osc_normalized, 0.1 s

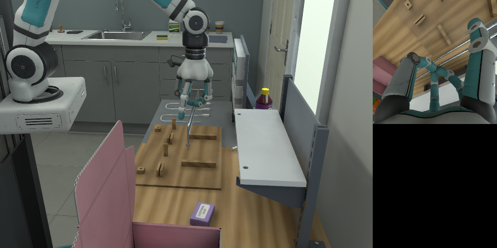R 536 -57 257, -1 1 -100, 98 -20 -1, 2, tips 0 -8 132, 93 -30 143, 6 7 133, -6 7 133, -93 -30 143. Base. Camera 406 -1040 628, 10 91 -40, 99 -11 0

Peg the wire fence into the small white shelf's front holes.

[0.090, -0.109, 0.038, 0.004, 0.003, 0.000, 1.00, 0.000, 0.000, 0.000, 0.000, 0.000, 0.000, 0.000, 0.000, 0.000, 0.000, 0.000, 0.000, 0.000, 0.000, 0.000, 0.000, 0.000, 0.000]
